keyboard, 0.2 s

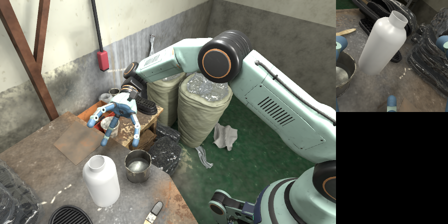R -130 462 360, -21 26 -94, -98 -1 21, 138, tips 0 -77 147, 67 38 146, -67 38 146. Camera 610, 6 69 72, 100 -9 0

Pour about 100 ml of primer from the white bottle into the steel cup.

> a5 f8 s11
